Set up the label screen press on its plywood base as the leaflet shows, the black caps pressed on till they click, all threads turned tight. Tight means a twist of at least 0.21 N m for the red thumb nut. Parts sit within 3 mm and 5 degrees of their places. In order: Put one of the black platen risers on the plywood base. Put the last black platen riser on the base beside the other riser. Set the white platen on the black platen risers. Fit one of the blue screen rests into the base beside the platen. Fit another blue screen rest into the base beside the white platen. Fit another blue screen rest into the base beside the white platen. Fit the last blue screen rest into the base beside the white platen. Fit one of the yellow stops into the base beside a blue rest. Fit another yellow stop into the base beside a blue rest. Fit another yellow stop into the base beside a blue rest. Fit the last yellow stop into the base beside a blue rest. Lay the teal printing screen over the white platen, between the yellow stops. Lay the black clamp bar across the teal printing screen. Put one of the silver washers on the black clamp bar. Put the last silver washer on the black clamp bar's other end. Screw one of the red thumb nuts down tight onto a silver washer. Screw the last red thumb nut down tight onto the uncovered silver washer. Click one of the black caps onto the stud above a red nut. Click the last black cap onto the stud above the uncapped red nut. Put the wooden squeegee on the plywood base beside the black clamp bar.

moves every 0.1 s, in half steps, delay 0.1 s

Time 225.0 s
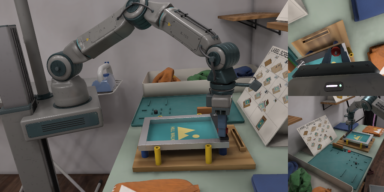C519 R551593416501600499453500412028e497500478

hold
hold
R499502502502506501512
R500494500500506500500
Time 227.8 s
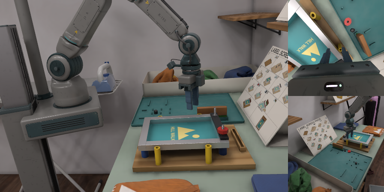C519 R537588464501600499554500584037e474470483

R489508543500412503500
R487508545500414500500
R486508543500414500500
R489508543500412500500
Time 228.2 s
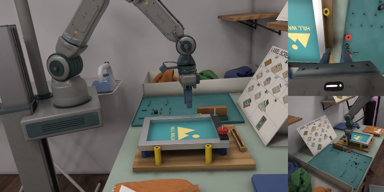C519 R534590474500600499490501600037e473469482

R489508543500412500500
R486512543500414500500
R488530540500420500500
R491550535502432501500e526526483
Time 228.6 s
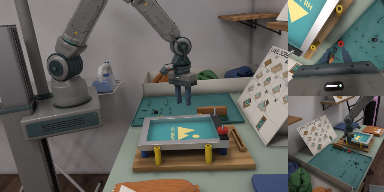C519 R532592484501600499431501572037e472468480

R496552520502458501500e529530485
R496544507500484500500e525524496
R497528503500496500500
R500514500
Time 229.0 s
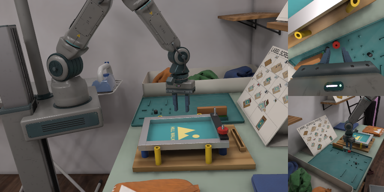C519 R530603489501600500411501545037e478474478

hold
hold
hold
R500522503
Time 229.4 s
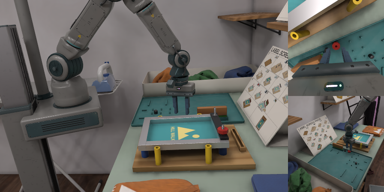C519 R530605489500600500410500544037e479475478

R500542503501498498500
R500542503
R500528500
R500516500
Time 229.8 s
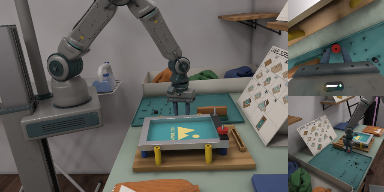C519 R530612489501600500410501544037e482479478

R500510500
hold
hold
R500500500500500500462
hold
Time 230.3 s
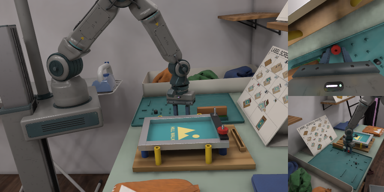C519 R530614489501600500410501544037e484480478

hold
hold
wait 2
R501474498500498500500
R504446493500490500500
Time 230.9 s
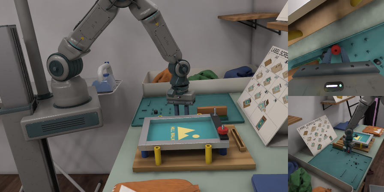C519 R530614489501600500410501544028e484480478

R513424477500466500500
R523418462499442502500
R532430446499422502500
R536448438500408500500
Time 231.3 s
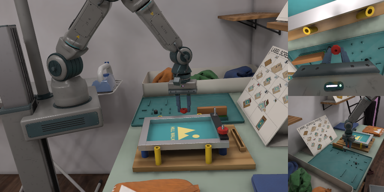C519 R533599485501600500402501520028e476474473

R538456435500404500500
R540456437500404500500
R539458438500402500500
R540458437500402500500
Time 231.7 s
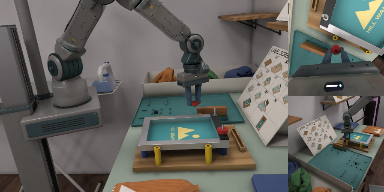C519 R541588471500600500412500452028e471477459

R539458438500406500500
R535462443500414500500
R528476453500428500500
R522492463500442500500e502532470
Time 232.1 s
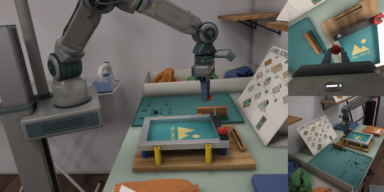C519 R550579457500600500464500407028e470483448

R515510476498462499500e506528478
R508522488498478499500
R503522497
R501516498500498500500
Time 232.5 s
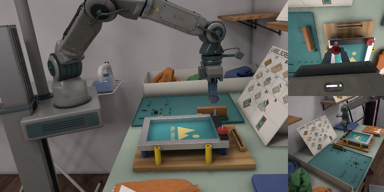C519 R553580452501600500495500400028e471489444

hold
R500504500
hold
hold
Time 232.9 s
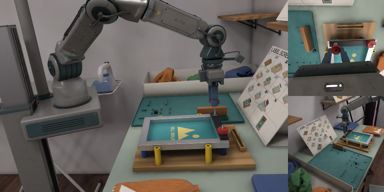C519 R553583451501600500496500400028e472490443

hold
R500506503
R502512504
R500516503502498501500
R500518500
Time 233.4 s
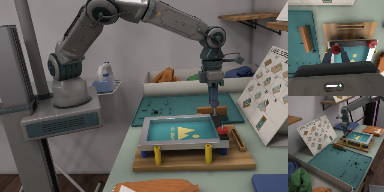C519 R553584452501600500496500400028e472491443

R500522500500500500500
R500528500
R500524500
R500518500
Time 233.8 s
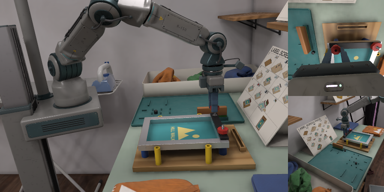C519 R553589452500600500497500400028e474493443

R500508500
hold
hold
R500502503500544500500
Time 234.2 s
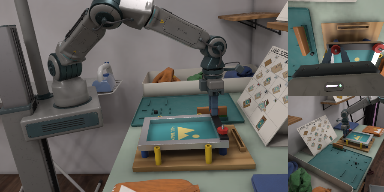C519 R553591452500600500496500400028e474494442

R502502504500590500500
R502502504500606500500
R502502504500606500500
R503502503500606500500
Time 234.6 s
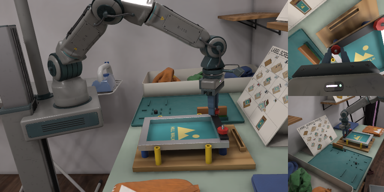C519 R554591453500600501438501421028e476491447

R503502503500606500500e512488526
R503502503500606500500
R503504500500606500500
R503504500500608500500
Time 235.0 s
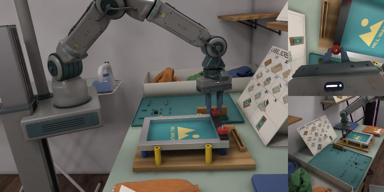C519 R555591453501600501401501490028e478488453

R503504500499608502500
R501504498499606502500
R501504498500606500500
R500504497502606501500
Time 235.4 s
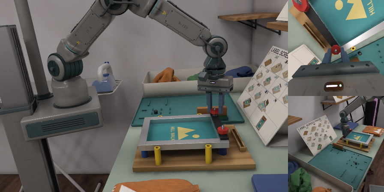C519 R556591453501600500424500565028e481485461

R498504499500606503500
R497504497500606503500
R496504499502608501500
R496504499500608503500
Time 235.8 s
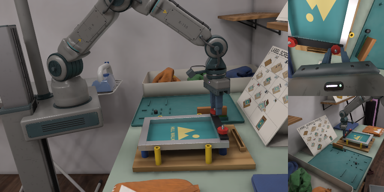C519 R556591452501600500494500600028e483484468

R494504500502606501500e509500524
R493504499502606501500
R492504501502606501500
R493504502502606501500
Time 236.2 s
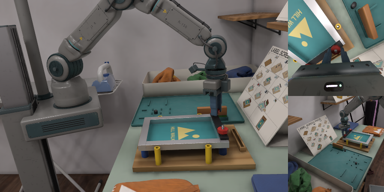C519 R556591450501600500568499573028e485484474

R492504503502606501500
R492504503502606501500
R492506506503606503500
R492506506502606501500
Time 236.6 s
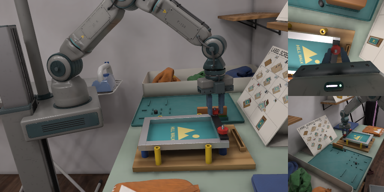C519 R555591450501600499600499502028e487484481

R493506508502606501500
R493506508502606501500
R495506509502606501500
R495506509502606501500
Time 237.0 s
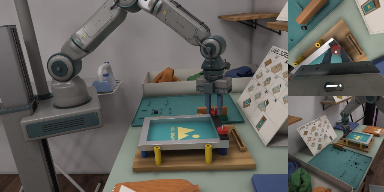C519 R554591450501600499571499429028e490485489

R496506510502606501500
R498506509502606501500e512512526
R499506510502606501500
R499506510502606501500
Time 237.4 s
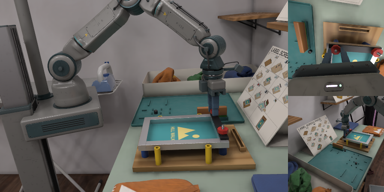C519 R553591451501600499498499400028e492487496

R501506508502600501500
R499506507502562501500e513518525
hold
R499506504503502500500
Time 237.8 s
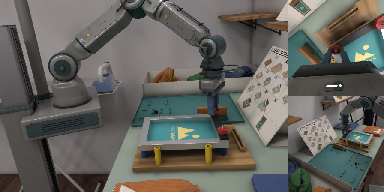C519 R554591452501600499444500417028e494490502

hold
hold
R499506504502498501512
hold
R500502503503492500500
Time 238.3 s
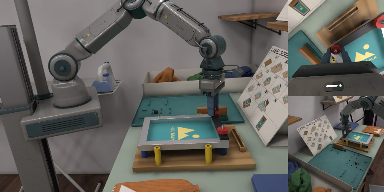C519 R554592452500600499443500418040e494490503

R498500499503454500500
R498500496501412498500
R500500494501392498500
R500500497501388498500
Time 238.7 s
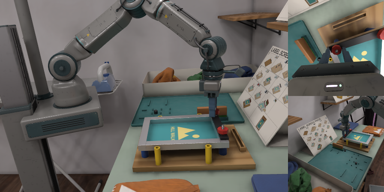C519 R554592452500600500474500403040e493489499

R503498497500390497500
R503498497500390497500
R501500496500390500500
R503500497500390500500
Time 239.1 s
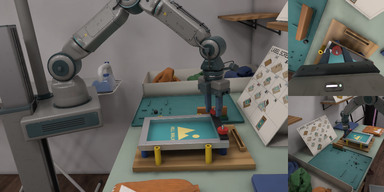C519 R554592451501600500555500416040e491486492

R503500500500390500500
R503500500501390498500
R503500500501390498500
R503498500500390500500
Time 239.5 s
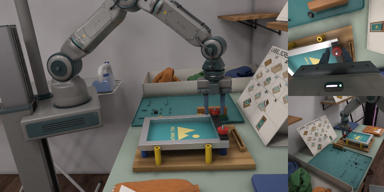C519 R554592451500600500599500484040e489484485

R502498501500388500500
R502500501501388498500
R502500501501390498500
R500500503500390500500
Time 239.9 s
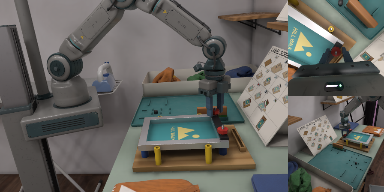C519 R555592451500600500577499564040e487484478

R500500503500390500500
R499500502500390500500e486502461
R500500500501390498500
R500500500501390498500
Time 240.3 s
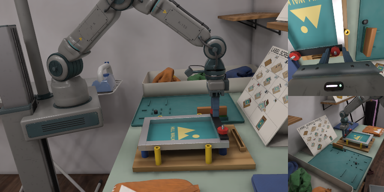C519 R555592452500600500504500600040e484484470

R499500502500390500500
R499500502500390500500
R498500499500390500500
R498500499500390500500
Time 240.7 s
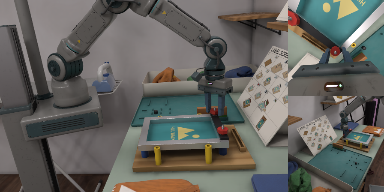C519 R555592452500600500429500570040e482485463

R497500500500390500500
R500500500501390498500
R500500500501390498500
R498500499500390500500
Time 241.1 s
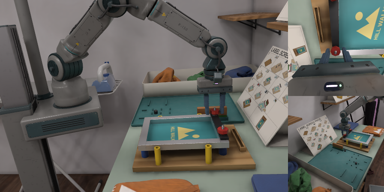C519 R555592452500600500400500494040e479487456

R500498500500390500500e489518464
R500500500500398500460
R500500497500436500500
hold
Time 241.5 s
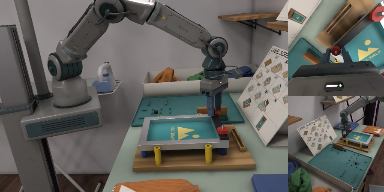C519 R554592452500600500436500423030e477491449

hold
R500500500500508500500
R500502500500546500500
R500502500500588500500
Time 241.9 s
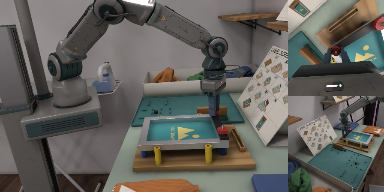C519 R554592452500600500442500419029e477491448

R500502500500608500500
R500502500500610500500
R500502500500610500500
R497502500500610500500
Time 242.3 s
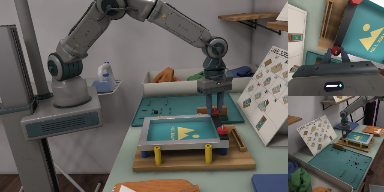C519 R555592452500600501402500479029e479488454

R497502500499610502500
R497502500499612502500
R497502500499612502500
R496502502499610502500e509494529
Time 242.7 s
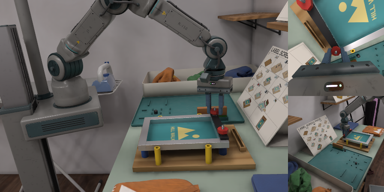C519 R555592452501600500419500559029e481485462

R496502502500610503500
R496502502502610501500
R497502503500610500500
R497502503502610501500
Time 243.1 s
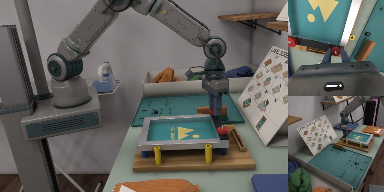C519 R555592451501600500489500599029e483484468

R496502505502612501500
R496502505502612501500
R496502505502610501500
R496504505502610501500
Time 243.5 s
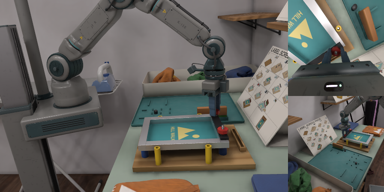C519 R555592451501600500567499574029e486483476

R496504505502610501500
R496504505502610501500
R496504505502610501500
R496504505502610501500
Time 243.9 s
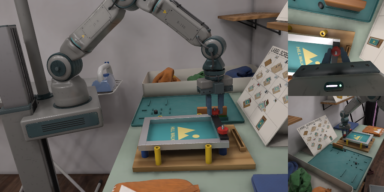C519 R555592451501600500600499500029e488484484

R498504506502610501500
R498504506503612503500
R498504506503612503500
R498504506503610503500
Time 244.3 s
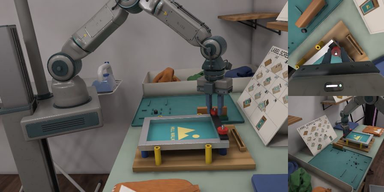C519 R555592451501600499567499426029e491486492

R498504506503610503500
R498504506503610503500
R498504506503610503500e511516523
R498504506503602503500
